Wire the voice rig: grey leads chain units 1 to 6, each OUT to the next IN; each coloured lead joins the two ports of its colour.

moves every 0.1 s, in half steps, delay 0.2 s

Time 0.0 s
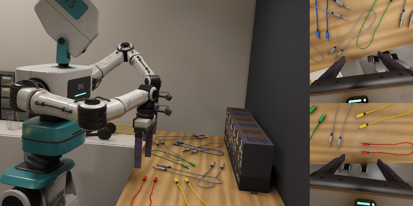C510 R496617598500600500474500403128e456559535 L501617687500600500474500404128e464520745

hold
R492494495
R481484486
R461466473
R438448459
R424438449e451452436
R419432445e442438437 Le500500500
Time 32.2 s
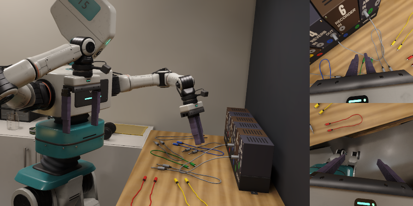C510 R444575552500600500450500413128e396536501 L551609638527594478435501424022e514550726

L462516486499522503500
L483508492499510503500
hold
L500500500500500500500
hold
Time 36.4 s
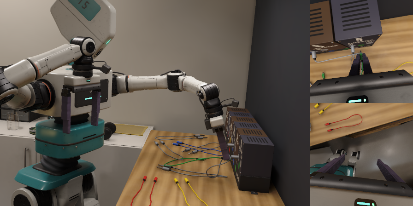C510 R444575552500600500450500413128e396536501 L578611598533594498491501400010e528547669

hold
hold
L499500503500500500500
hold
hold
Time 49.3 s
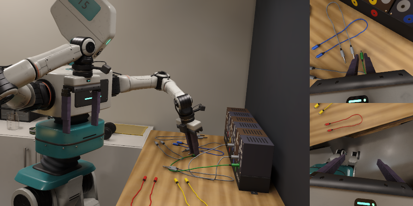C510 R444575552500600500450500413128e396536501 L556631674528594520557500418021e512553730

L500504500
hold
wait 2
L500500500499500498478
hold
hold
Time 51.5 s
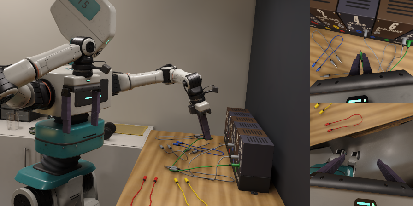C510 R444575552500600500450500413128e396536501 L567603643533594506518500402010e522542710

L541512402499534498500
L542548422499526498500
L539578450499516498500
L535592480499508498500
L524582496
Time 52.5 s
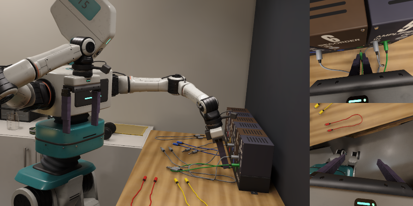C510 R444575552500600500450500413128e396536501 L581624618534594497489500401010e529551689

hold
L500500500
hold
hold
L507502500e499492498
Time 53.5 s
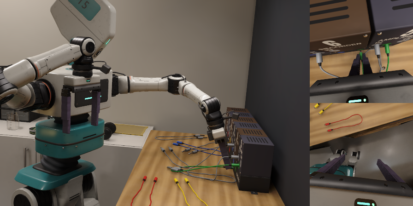C510 R444575552500600500450500413128e396536501 L585625618535594496489500401010e529551688

L528500499
L535500499
hold
hold
L526498500
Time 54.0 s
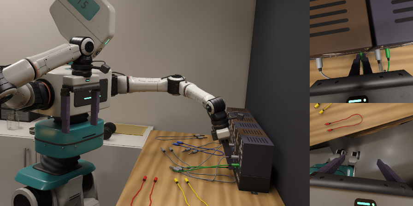C510 R443575552500600500450500413128e396536501 L587625618532595497489500401010e529552684

hold
L523498499
L512500500
L497500499
L494500499
hold
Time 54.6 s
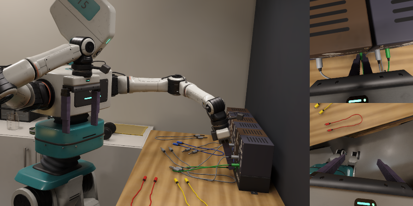C510 R444575552500600500450500413128e396536501 L587625618535594496490500401010e529551686

hold
L496498501499500503512
hold
hold
hold
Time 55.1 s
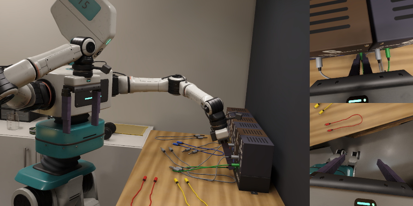C510 R444575552500600500450500413128e396536501 L587625618535594496490499401010e529551687

L497496499
L493486500
L484466501500498500500
L473436503500494500500
L462414508500488500500
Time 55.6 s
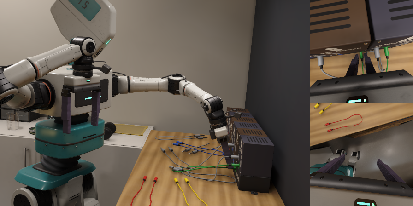C510 R444575552500600500450500413128e396536501 L585621618535594496490499400022e529549688

L456414524500464500500
L454432539501438502500
L461462550501424502500
L471488555501416502500
L478504557501412502500
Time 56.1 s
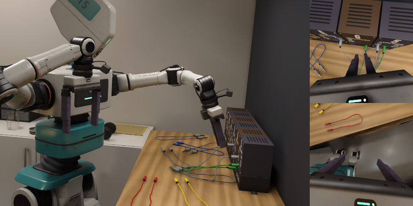C510 R444575552500600500450500413128e396536501 L574602626533594510532499405022e527540690

L478510557501414502500
L478512557500414500500e501500497
L479510556500414500500
L481510558500414500500e500500507
L479512556500414500500e499496510
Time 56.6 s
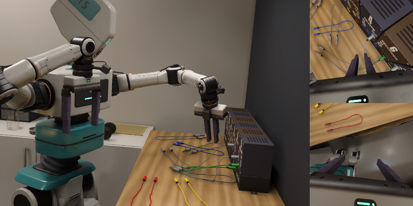C510 R444575552500600500450500413128e396536501 L568604642514594531591500459022e527540689

L479510556500414500500e496492519
L479510556500414500500e495490525
L481510558500414500500e492496536
L481510555500414500500
L479510556500414500500
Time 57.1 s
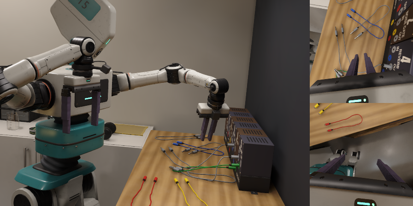C510 R444575552500600500450500413128e396536501 L562607657486594531592500540022e526539696

L479512556500414500500
L479510556500414500500
L479510556500414500500
L479510556500414500500
L479510556500414500500
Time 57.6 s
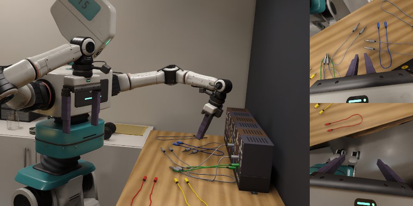C510 R444575552500600500450500413128e396536501 L557610673468594510532501595022e521544714

L478510555501414502500
L480510554501416502500
L481510551500422500500
L483510547500430500500
L487506535501448502500
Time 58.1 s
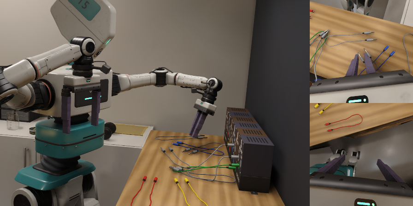C510 R444575552500600500450500413128e396536501 L551612688470594483454501589022e506550736

L493504522501468502500
L498502508503486501500
L499500503502496499500
L500500500500500500500
hold
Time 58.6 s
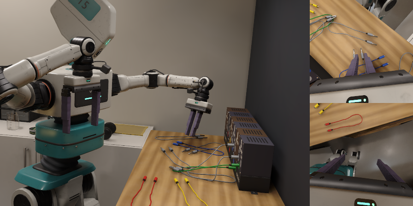C510 R444575552500600500450500413128e396536501 L549613694476594476431500572022e498554743

hold
L500514500500498500500
L497532499500496500500
L496550501500494500500
L497560499500492500500
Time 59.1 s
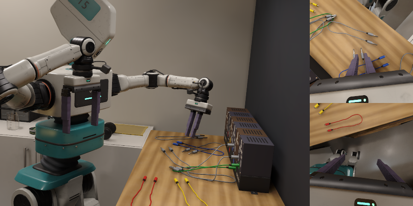C510 R444575552500600500450500413128e396536501 L549617694475594476430500571022e498554743

L499558498
L498550501500498500500
L500536500
L500520500
L500508500
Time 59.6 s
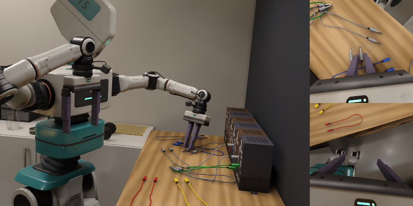C510 R444575552500600500450500413128e396536501 L549631694476594475427500568022e498556743

hold
hold
L500500500
hold
hold
L500500500500500500478
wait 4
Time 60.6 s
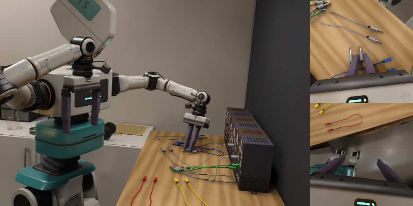C510 R444575552500600500450500413128e396536501 L549632694476594475427500569015e498556743

hold
L501492504500496500500
L501476509500490500500
L501450521500478500500
L502420537500466500500
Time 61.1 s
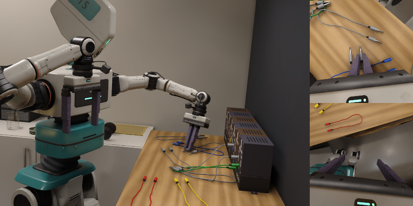C510 R444575552500600500450500413128e396536501 L549631694477594474426500567012e497556744

L504410557500450500500
L504416576501436502500e444522527
L505430595501424502500e443532525
L507448605501418502500e440534522
L506462608501418502500e449528517
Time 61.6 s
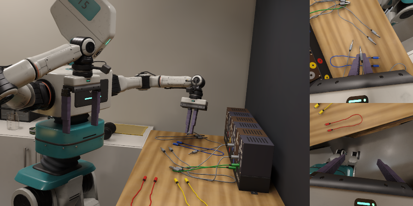C510 R444575552500600500450500413128e396536501 L550609709491594467404500527012e483561752

L507468603501422502500
L506474582500436500500
L504484554502456499500
L502492529503476501500
L502496511
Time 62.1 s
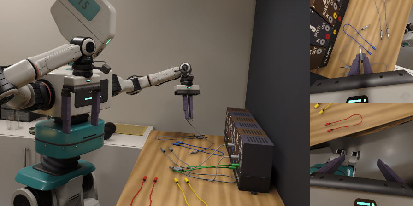C510 R444575552500600500450500413128e396536501 L552600735514594468409500459012e472566755

L501500502
hold
hold
B500500495
B500500482
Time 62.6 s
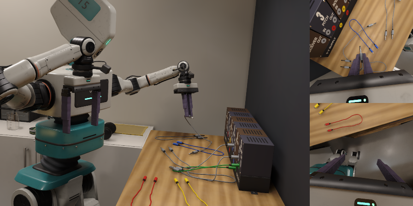C510 R444575552500600500450500413128e396536501 L552599738516594470412500453012e472566755

L502500499 B500500465
R499500498 L502498496 B500500450
B500500441
L501500497 B500500440
B500500447
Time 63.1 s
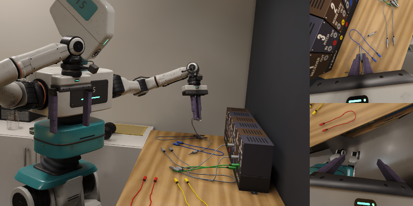C510 R432575548500600500438500421128e377536505 L566599716511594468406500466012e489565745

B500500459
L499500503 B500500476
hold
L499500506
hold
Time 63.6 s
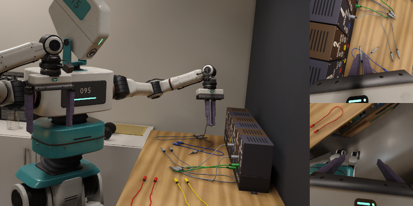C510 R420575546500600500428500430128e360536510 L575599695507594467402500479012e503565734

hold
hold
L503500512500488500500
L508500531500472500500
L513500556500452500500
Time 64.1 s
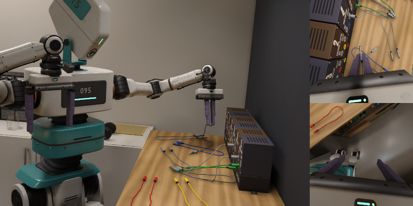C510 R420575546500600500429500430128e361536510 L575599697508594467403500475012e502566734

L518500579500434500500e468516514
L522502593502422499500e470516512
L525502596502418499500e473510510
L525502596500418500500e481504508
L523504590500422500500e489500505
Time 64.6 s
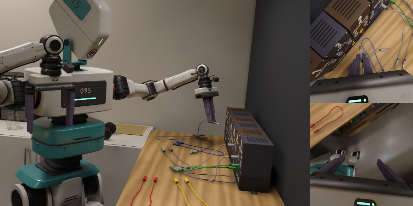C510 R420575546500600500429500430128e361536510 L580599718526594478437500423012e495569738

L520510563502446499500
L517514534502470499500
L514518522502480499500e508512495
L514518517502484499500e516528487
L513518520500484500500e527548475
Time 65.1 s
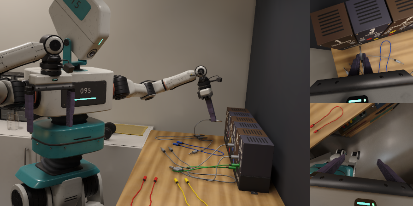C510 R420575546500600500429500430128e361536510 L585602734534594493478500402012e494570738

L515518516500484500500e534552468
L516522506500490500500e523528480
L514524500e506508494
L507514500e502502499
hold
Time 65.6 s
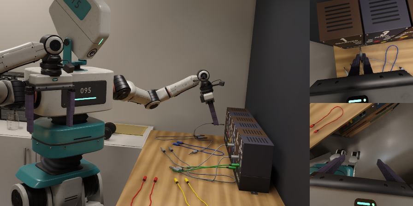C510 R420575546500600500429500430128e361536510 L589608737534594496489500401012e500578733

hold
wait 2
L501502502500498500500
L502502503
L506502506501498497500
L510502505
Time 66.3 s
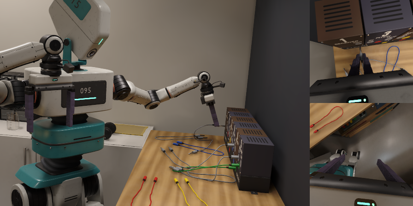C510 R420575546500600500429500430128e361536510 L590609737534594496490500401012e500578732

L514502503
L519500500
L524500496
L531498496
L532500498
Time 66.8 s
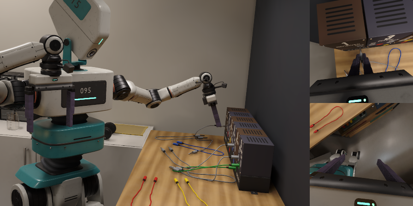C510 R420575546500600500429500430128e361536510 L594609738535594497490500401012e502576732

L532498498
L535498499
L539500498
L531500499
hold
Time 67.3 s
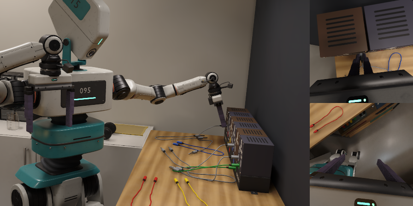C510 R420575546500600500429500430128e361536510 L600609737532595496490499401012e508570729

hold
L512500500
L498500501
L496498501
hold
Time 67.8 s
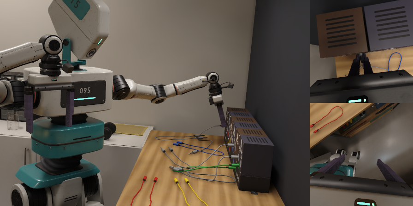C510 R420575546500600500429500430128e361536510 L600609737534594497490500401012e507572730

hold
L496498501
L496498501500500500510e501508497
hold
L497498499
L497498499
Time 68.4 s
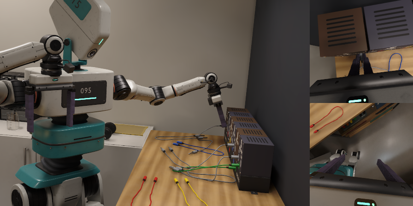C510 R420575546500600500429500430128e361536510 L600609737536593497490500401012e506573730

L497498499
L487488502
L471474500500506500500
L446460487499524503500
L427454469501546504500
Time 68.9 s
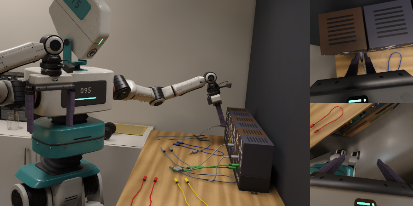C510 R420575546500600500429500430128e361536510 L597607737535593497489500401022e504574731

L428472449501568504500
L440494434502586506500e476484518
L449506426504592507500e478456524
L454510422504592507500e481442522
L456512421503592505500e491438515
